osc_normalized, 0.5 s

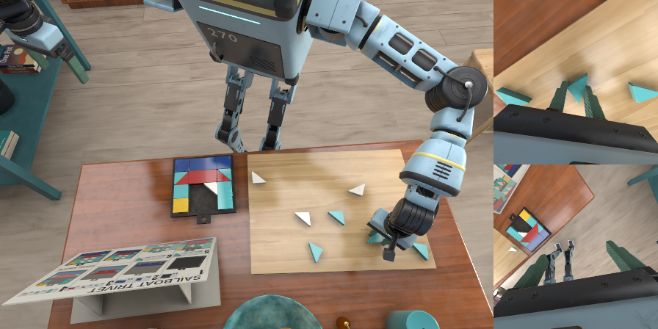R 461 -294 408, 0 0 -100, 0 -100 0, 110. L 412 585 30, 0 0 -100, -29 -96 0, 30. Camera 748 328 918, -40 -20 -89, -41 91 -2

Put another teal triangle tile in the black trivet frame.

[0.000, 0.000, 0.000, 0.000, 0.000, 0.000, -1.00, 0.042, -0.258, 0.269, 0.006, 0.002, -0.093, 0.54]
